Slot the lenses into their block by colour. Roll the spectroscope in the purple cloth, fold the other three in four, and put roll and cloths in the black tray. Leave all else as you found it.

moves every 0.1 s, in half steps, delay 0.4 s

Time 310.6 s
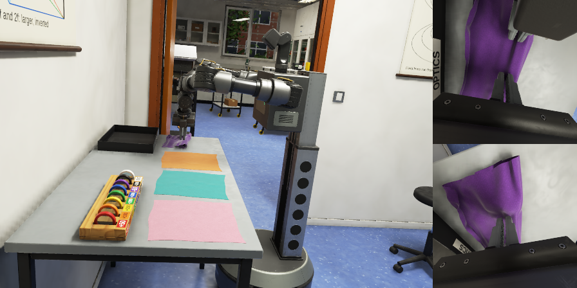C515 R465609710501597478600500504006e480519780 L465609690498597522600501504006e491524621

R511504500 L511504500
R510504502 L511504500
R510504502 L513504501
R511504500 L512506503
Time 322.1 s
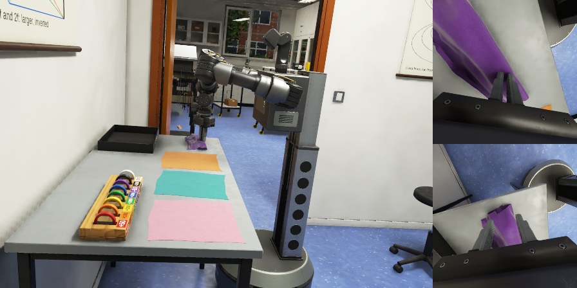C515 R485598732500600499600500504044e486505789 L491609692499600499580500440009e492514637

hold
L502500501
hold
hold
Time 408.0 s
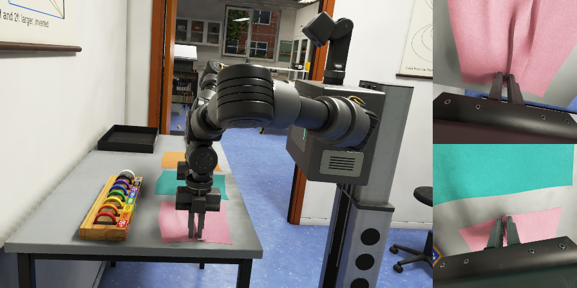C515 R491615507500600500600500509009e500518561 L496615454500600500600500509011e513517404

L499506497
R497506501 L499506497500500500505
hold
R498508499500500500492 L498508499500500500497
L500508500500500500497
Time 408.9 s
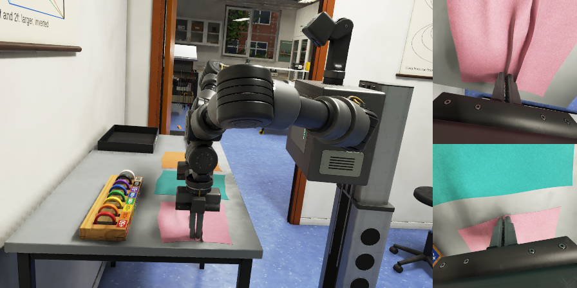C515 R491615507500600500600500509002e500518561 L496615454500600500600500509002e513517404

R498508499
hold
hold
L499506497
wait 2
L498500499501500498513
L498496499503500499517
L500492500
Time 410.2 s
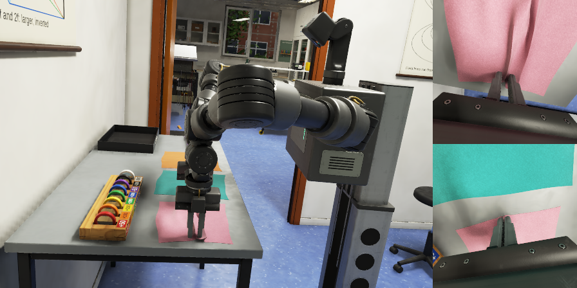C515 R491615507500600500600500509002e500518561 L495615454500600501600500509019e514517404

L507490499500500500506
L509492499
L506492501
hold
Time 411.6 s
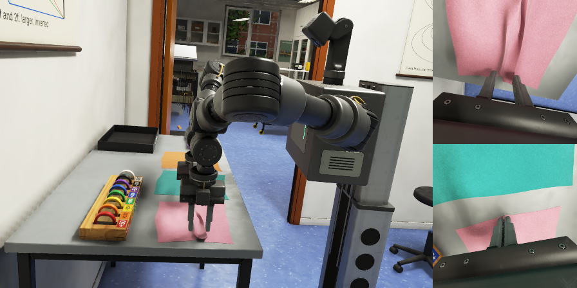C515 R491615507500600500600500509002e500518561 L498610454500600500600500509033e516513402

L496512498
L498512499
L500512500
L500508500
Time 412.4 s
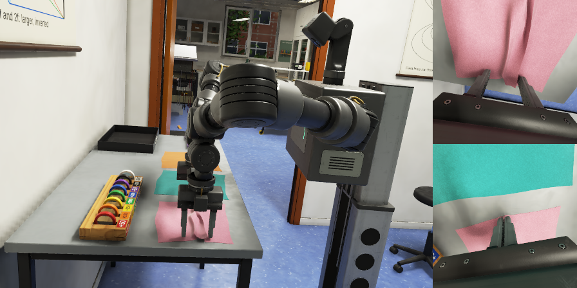C515 R491615507500600500600500509002e500518561 L497614453500600500600500509058e515516403

hold
hold
hold
L498502499
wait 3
L500502500
L500508500
L498510499
L498508499
hold
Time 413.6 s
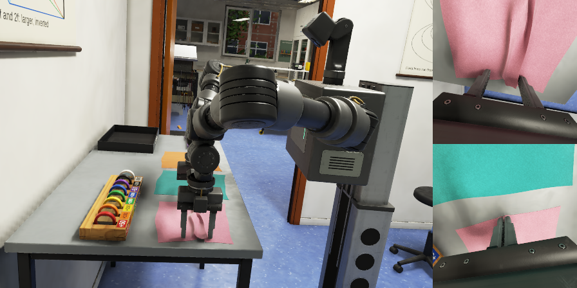C515 R491615507500600500600500509002e500518561 L497614453500600500600500509058e515517402

hold
hold
L498504499
L498504499500500500508
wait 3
L498502499501500498506
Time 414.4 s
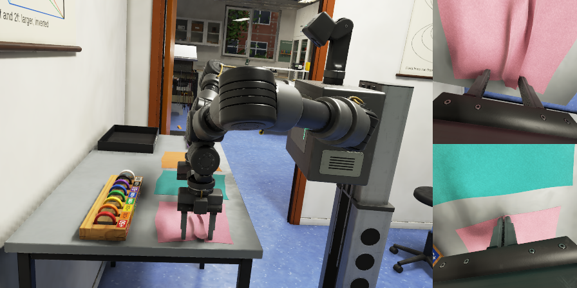C515 R491615507500600500600500509002e500518561 L497615453500600500600500509058e514517402

hold
L498504499500500500500
hold
L500504500500500500507
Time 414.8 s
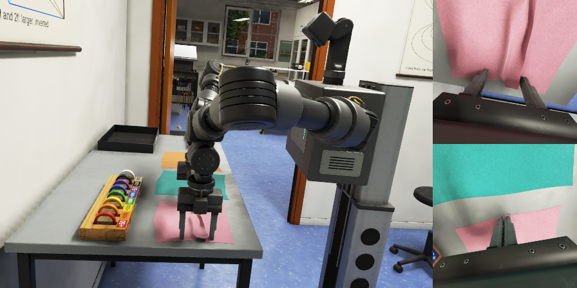C515 R491615507500600500600500509002e500518561 L497615453500600500600500509066e514517403

hold
hold
hold
hold
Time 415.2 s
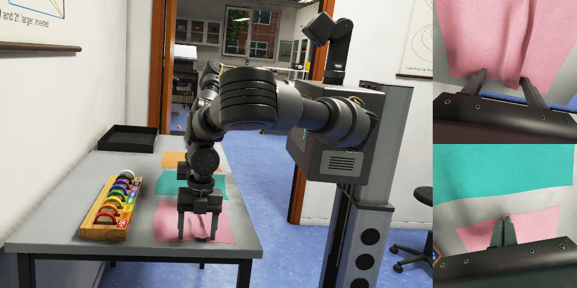C515 R491615507500600500600500509002e500518561 L497615453500600500600500509072e514517402

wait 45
L498502499500500500506
hold
hold
hold
L500502500500500500506
hold
hold
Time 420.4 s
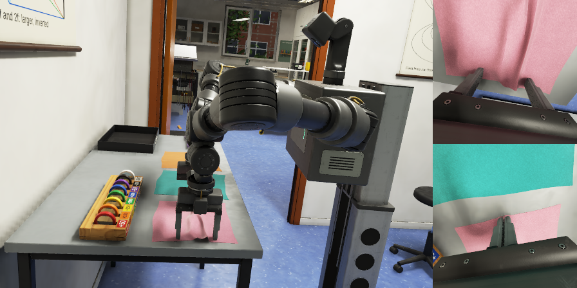C515 R491615507500600500600500509002e500518561 L497615453500600500600500509085e514517402

L498504499
L498504499501500498507
hold
L500504500500500500500
hold
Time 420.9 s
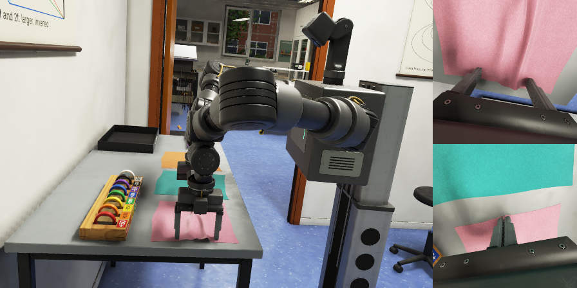C515 R491615507500600500600500509002e500518561 L497615453500600500600500509091e514517402

L498504499500500500506
hold
hold
hold
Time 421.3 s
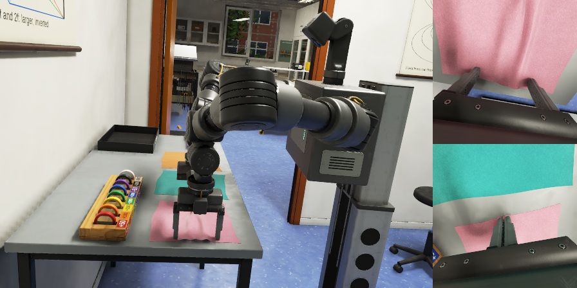C515 R491615507500600500600500509002e500518561 L497615453500600500600500509097e515517402

L498504499500500500507
hold
hold
hold
hold
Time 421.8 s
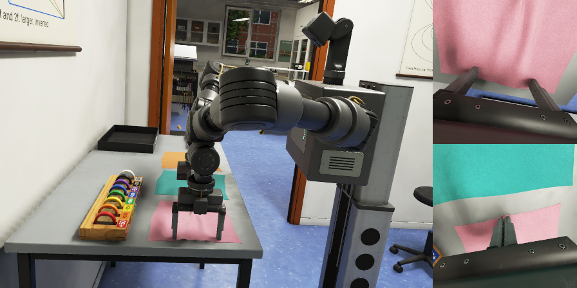C515 R491615507500600500600500509002e500518561 L497615453500600500600500509103e515517402

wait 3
L498498499500500500497
L498496499
L497494501
L499492502500500500493
L497492501
L498492499501500498493
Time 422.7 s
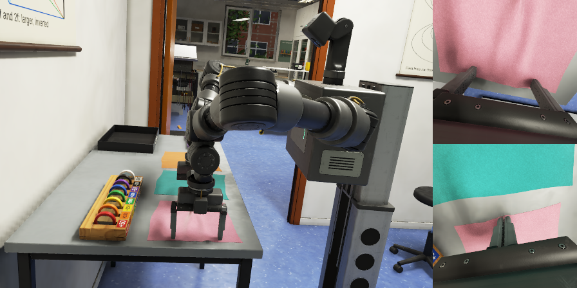C515 R491615507500600500600500509002e500518561 L497615453500600500600500509109e515517402

hold
L498500499500500500493
hold
L498500499500500500493
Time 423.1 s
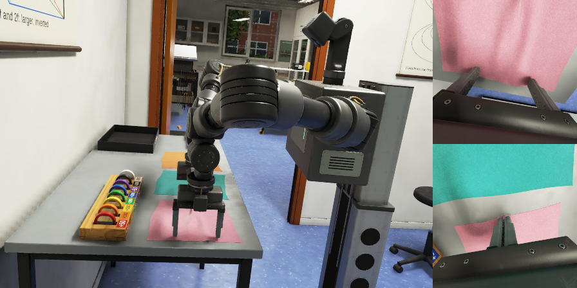C515 R491615507500600500600500509002e500518561 L497613453500600500600500509094e515516402

hold
L497500501500500500493
hold
L500502500500500500493
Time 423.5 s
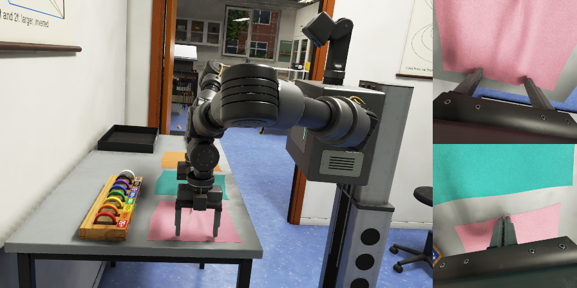C515 R491615507500600500600500509002e500518561 L497613453500600500600500509080e515516402

hold
L498500499500500500492
hold
hold
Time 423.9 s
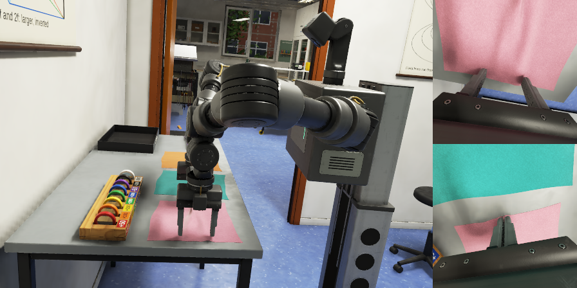C515 R491615507500600500600500509002e500518561 L496613453500600500600500509066e515516402

hold
L500502500500500500493
L500506500
L498508499500500500493
L498508499
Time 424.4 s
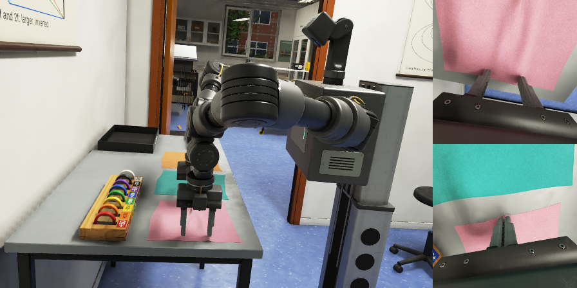C515 R491615507500600500600500509002e500518561 L496613453500600500600500509057e515516402

L498506499
L500504500
hold
hold
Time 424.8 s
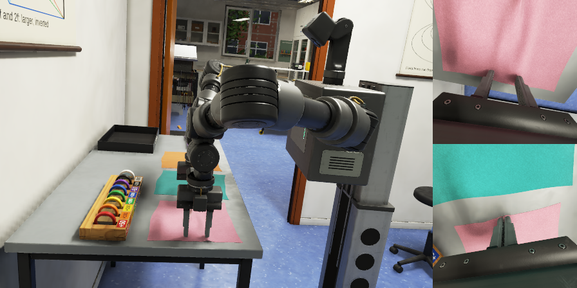C515 R491615507500600500600500509002e500518561 L496614453500600500600500509043e515517402

hold
L497504501
L497510501
L498512499
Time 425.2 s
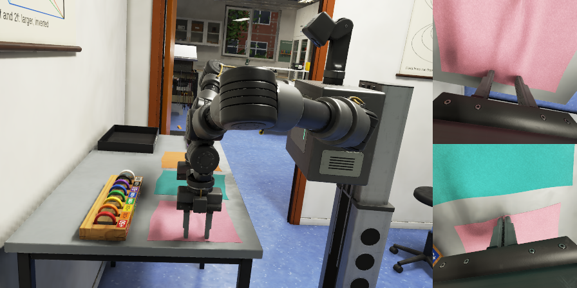C515 R491615507500600500600500509002e500518561 L496614453500600500600500509043e515517402

L498510499
hold
L498508499
hold
L500506500
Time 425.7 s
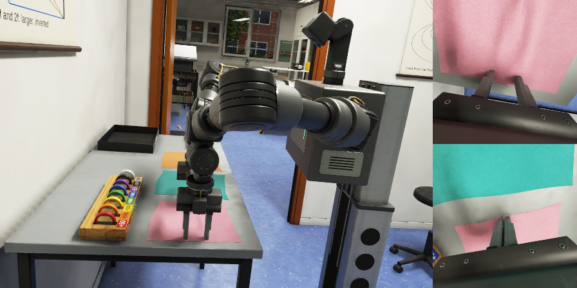C515 R491615507500600500600500509002e500518561 L496615453500600500600500509043e514518402

hold
hold
L498506499501500498496
hold
L500506500500500500500
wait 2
L500508500
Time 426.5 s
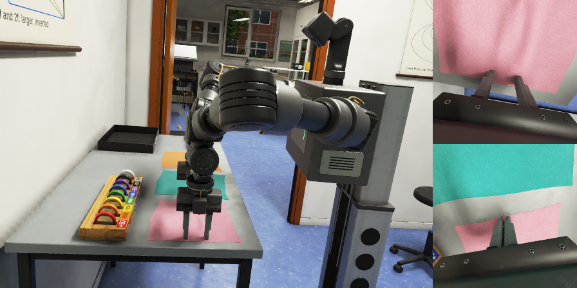C515 R491615507500600500600500509002e500518561 L496615453500600500600500509043e514518402

L500506500501500498496
hold
hold
L501508498500500500500
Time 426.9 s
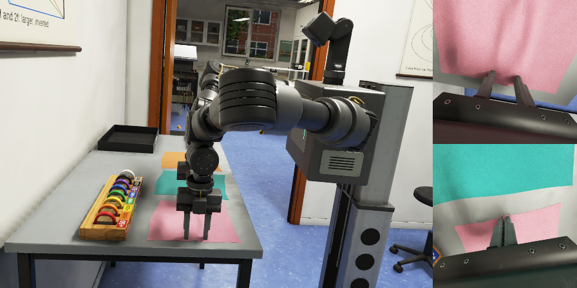C515 R491615507500600500600500509002e500518561 L496615453500600500600500509039e514518402

L501508498500500500496
L500506500
L498506499
hold
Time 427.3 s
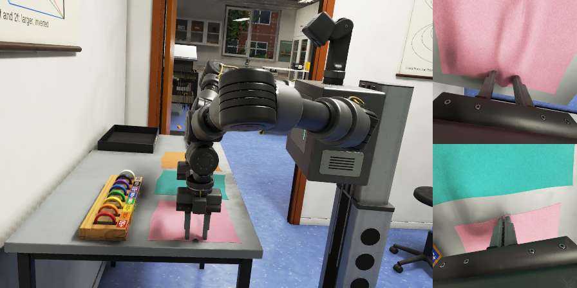C515 R491615507500600500600500509002e500518561 L496615453500600500600500509035e514518402

L498508499500500500496
hold
L498506499
hold
L498506499500500500496
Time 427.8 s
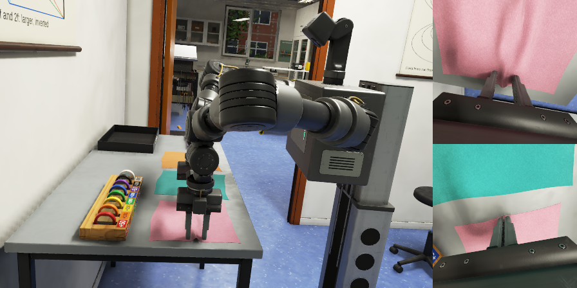C515 R491615507500600500600500509002e500518561 L496615453500600500600500509027e514518402

hold
hold
hold
L501508498501500498496
hold
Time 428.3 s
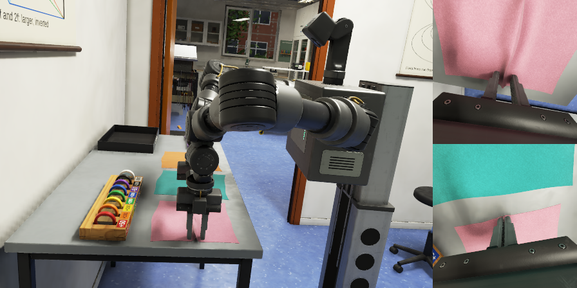C515 R491615507500600500600500509002e500518561 L496615453500600500600500509023e514518402

L500506500
L501506498500500500500
L501506498500500500496
hold
L498508499
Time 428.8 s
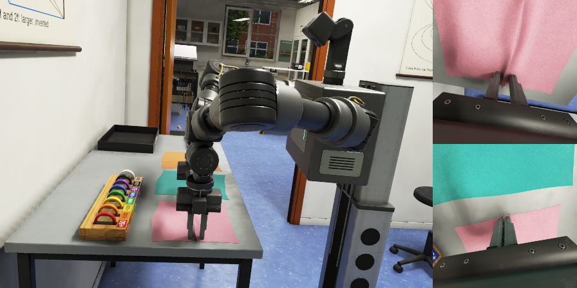C515 R491615507500600500600500509002e500518561 L496615453500600500600500509020e514518402

hold
L498506499
hold
hold
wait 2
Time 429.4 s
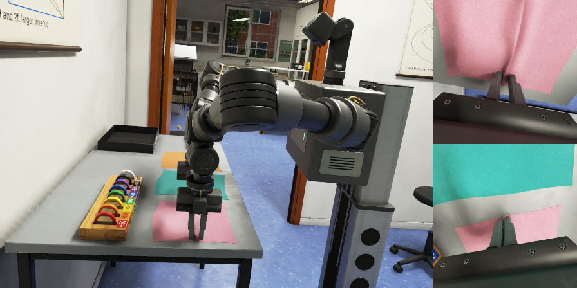C515 R491615507500600500600500509002e500518561 L496615453500600500600500509016e514518402

hold
hold
hold
hold
L498508499
hold
L498506499
hold
hold
hold
hold
hold
hold
hold
hold
hold
hold
L498508499
hold
L498506499
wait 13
L498508499
hold
L498506499
hold
hold
hold
hold
hold
L498506499500500500496
hold
hold
L500508500500500500497
hold
L500506500501500498497
hold
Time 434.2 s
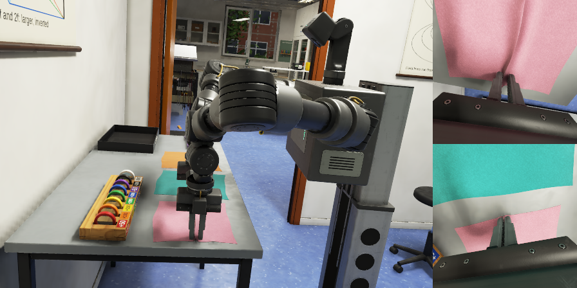C515 R491615507500600500600500509002e500518561 L496615453500600500600500509012e514518402

L499506497500500500506
hold
hold
L500508500
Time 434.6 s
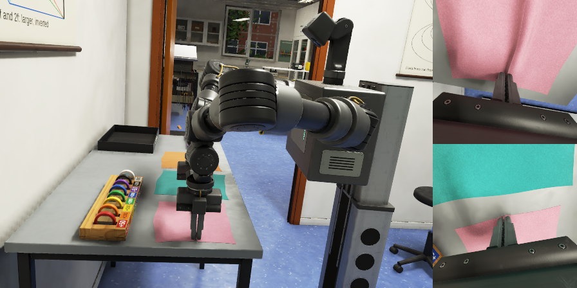C515 R491615507500600500600500509002e500518561 L496615453500600500600500509003e514518402

L500506500500500500497
hold
hold
L500508500501498498507
hold
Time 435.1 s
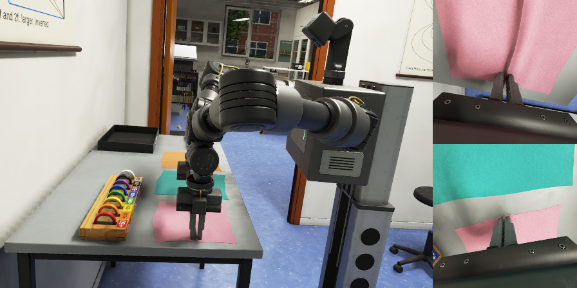C515 R491615507500600500600500509002e500518561 L496615453500600500600500509008e514518402

L501506498
L499506497500500500497
hold
hold
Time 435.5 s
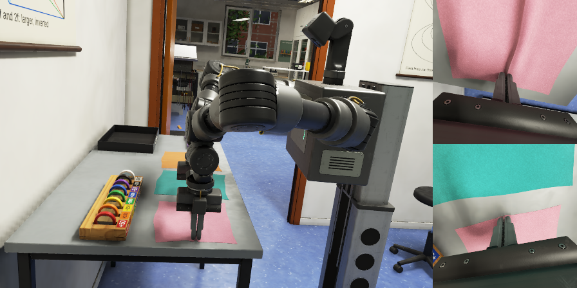C515 R491615507500600500600500509002e500518561 L496615453500600500600500510008e514518402

hold
L498508499500500500507
hold
hold
L501506498501500498497
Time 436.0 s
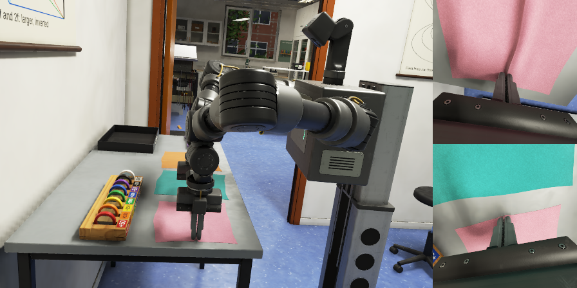C515 R491615507500600500600500509002e500518561 L496615453500600500600500509002e515518402

hold
hold
L498506499500500500506
hold
